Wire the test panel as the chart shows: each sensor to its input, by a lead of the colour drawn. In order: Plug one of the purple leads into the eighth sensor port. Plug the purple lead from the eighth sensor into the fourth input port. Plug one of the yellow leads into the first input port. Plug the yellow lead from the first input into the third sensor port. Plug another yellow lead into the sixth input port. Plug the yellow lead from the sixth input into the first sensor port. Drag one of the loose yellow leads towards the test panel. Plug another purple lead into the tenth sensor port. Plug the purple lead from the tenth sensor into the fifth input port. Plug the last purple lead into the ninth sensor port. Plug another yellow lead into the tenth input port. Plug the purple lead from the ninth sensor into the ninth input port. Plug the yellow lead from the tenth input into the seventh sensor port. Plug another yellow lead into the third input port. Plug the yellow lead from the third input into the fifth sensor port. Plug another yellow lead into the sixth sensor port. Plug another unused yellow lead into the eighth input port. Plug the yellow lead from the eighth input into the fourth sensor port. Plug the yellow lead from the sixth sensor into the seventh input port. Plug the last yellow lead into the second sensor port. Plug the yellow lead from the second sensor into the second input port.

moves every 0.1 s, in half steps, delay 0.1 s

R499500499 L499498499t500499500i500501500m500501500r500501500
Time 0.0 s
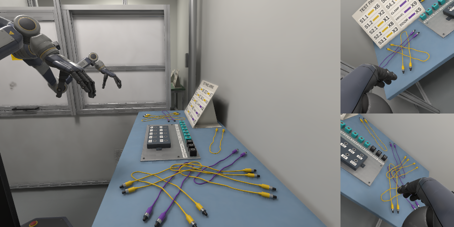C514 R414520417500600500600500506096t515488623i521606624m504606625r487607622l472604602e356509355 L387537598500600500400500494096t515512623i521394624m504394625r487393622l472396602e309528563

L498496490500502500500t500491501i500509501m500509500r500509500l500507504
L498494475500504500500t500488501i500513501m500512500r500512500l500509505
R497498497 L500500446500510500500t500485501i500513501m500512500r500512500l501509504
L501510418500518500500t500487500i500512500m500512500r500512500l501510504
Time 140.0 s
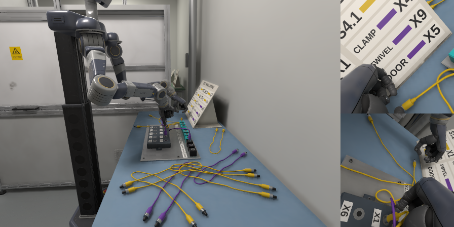C514 R488580517505600502525497597000t513536624i516557626m507545562r490542556l478542551e432520431 L513584580500600500401500515010t517471607i518435607m507457574r490460566l478461560e413547602

hold
R497510497t505525490i504476489r500501500 L505500510500494500500
R497506497t505523491i504478490 L511500518500488500500
R499506499t504516494i502484493m500500502r500500502l500499501 L511510518500490500500
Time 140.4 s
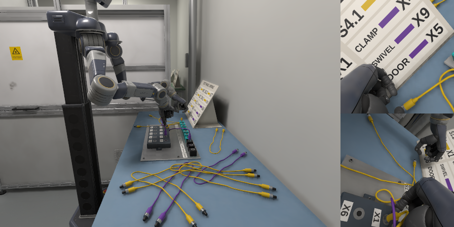C514 R488580516505600502525497597000t513536624i517558626m507545562r490543556l478542551e432520431 L514584581500600500401500511010t517471607i518435607m507457574r490460566l478461560e414547602

Rt503504499i500497498m500497505r500498506l501498505 L505522512500494500500
R497500497t502495500i499506500m499500507l500499506 L500534506
R497494497t502494500i499507500m499500509r500498507l501499507 L499542501501498499500
R497482500t502493500i499506500m500500506 L497540500e497500503
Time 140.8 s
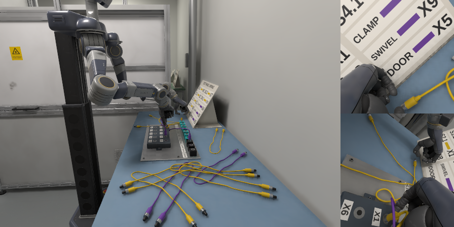C514 R488580516505600501524498597004t514533624i516561625m506544569r490541562l478540556e432519431 L516590584500600500400500507010t517471607i518435607m507457574r490460566l478461560e414547602

R499470501t500496500i499503500 L497532500500500500500
R496464502t500499500i499500500m500500502r500500501 L499522501
R496462502i500499500 L497516500
R499470501 L497508500
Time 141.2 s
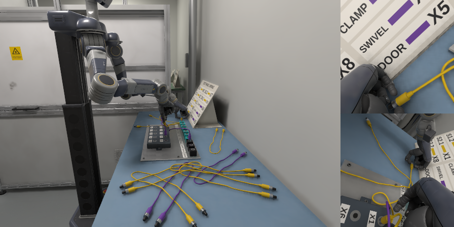C514 R487574516505600501524498597011t515528624i515565625m506543574r490540565l479539559e433518430 L516596584500600500400500507010t517471607i518435607m507457574r490460566l478461560e414547602

R499482501e508488497 L497504500
Re505492497 L499504501
R497496500t500501500 L497506500
hold
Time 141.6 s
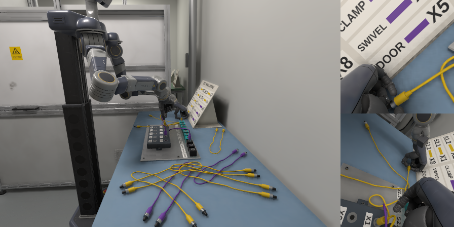C514 R487571516505600501524498597011t515529624i515565625m506544574r490540566l479539559e434515429 L516597584500600500400500507010t517471606i518436607m507457574r490460566l478461560e413547602

hold
Lt500496500i500503501
Lt500495500i500504501
R499500501
Li500504501
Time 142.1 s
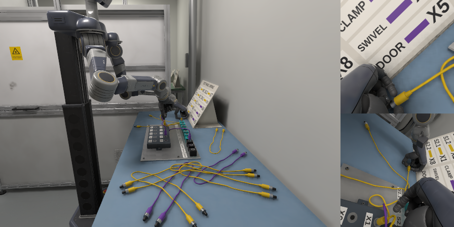C514 R487570516505600501524498597010t515529624i515565625m506544574r490540566l479539559e434515429 L516597584500600500400500507006t517468606i518438607m507457574r490460566l478461560e413547602

Li500504501
Lt500503500i500500501
L494506500t501499499i501502499m500500499r500500499l500500499
Lt501495497i501504497m500500497r500500497l501500497
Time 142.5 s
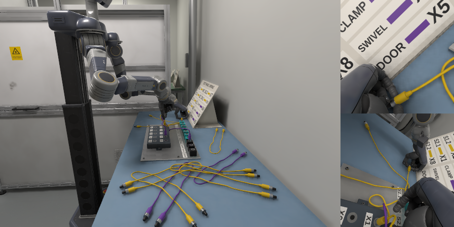C514 R487570516505600501525498597010t515529624i515565625m506544574r490540566l479539559e434515429 L516597584500600500400500507004t517467606i518440608m507457574r490460566l478461560e413547602

Lt501494497i501506497
Lm500500497r500500497l501499497
Lt501495498i501506498m500500497r500500497l501499497
Li501506499m500500497r500500497
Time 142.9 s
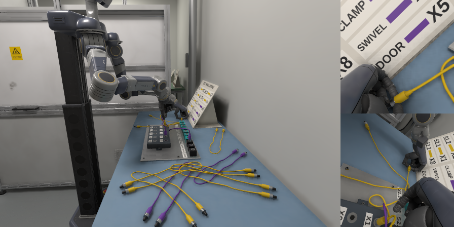C514 R487570516505600501524498597010t515529624i515565625m506544574r490540566l479539559e434515429 L516598584500600500400500507002t518466605i519441606m507457571r490460563l479461557e413547602

L497502500t500494498m500500497r500500497l500500498
L497496500m500500497r500499497l500500498
L496490499
L497478500t501493497i501507497m500500497r500499498l500499498
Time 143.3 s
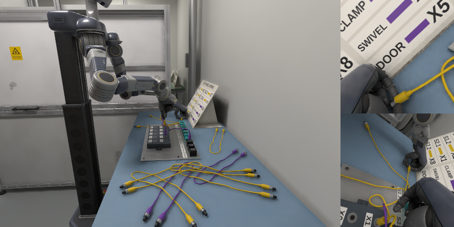C514 R487570516505600501524498597010t515529624i515565625m506544574r490540566l479539559e434515429 L516597584500600500400500507001t518465605i519442607m507457567r490460559l479460553e413547602

L499468501t501494498
L499462501t501495498i501505498m500499498r499499498
L497464500t500497499i500503499l500499499
L497478500m500499500r500499500l500499500
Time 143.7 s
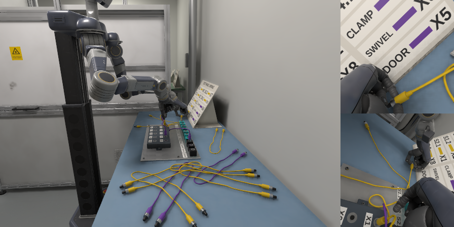C514 R487570516505600501524498597010t515529624i515565625m506544574r490540566l479539559e434515429 L516592584500600500400500507001t518466606i519442607m507457564r490459557l479459552e414547602

Lm500500501r500499501l500500501
hold
hold
hold
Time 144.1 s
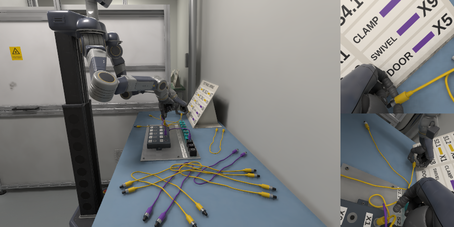C514 R487570516505600501524498597010t515529624i515565625m506544574r490540566l479539559e434515429 L516589583500600500400500507002t517466606i518442608m507456564r490458557l478459552e414547602

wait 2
R499490501t500498500i500502500 L497484500
R500480506500500497500 L497466497499502499500t501495498i501506497
R502468515498496493500 L493448486487508494500t501494498r500500499
R503458524496492489500 L487440478472514489500i501507497m500499499l500500499
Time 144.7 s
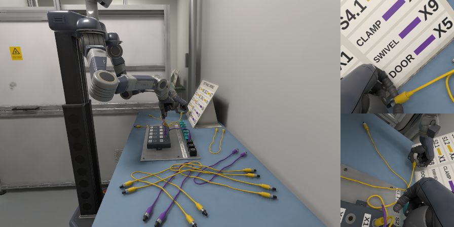C514 R488568517505600501525497597012t515528624i516566625m506544575r490540566l479539559e434515429 L516585583500600500400500508002t517466606i518442608m507456564r490458557l478459552e414547602

R506448535496488480500 L484442473455522484500r500499499
R508442545494484473500 L484450467444530482500t501492496i502508496
R509444548494482468500 L487458467438532483500t501490495i502509495
R511448547495480466500e544478517 L488466465437532487500t501489495i502510494l501499500
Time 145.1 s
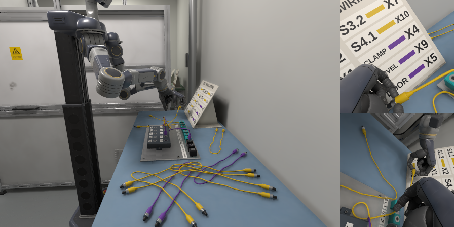C514 R490559522516599500517498598013t515527624i516566625m506544575r490540566l479539559e442511431 L514574577507596474403512519002t518466606i518442608m507455563r490457556l478459551e409548601

R511452547496480465500 L489472464436530491500t501488494i501511493r500500499
R511456547498480463500 L489474461435530496500t502487494i502512493
R511462545499480467500 L489476455435532498500t502486493i503513492
R513468543500482470500 L487480451438530501500
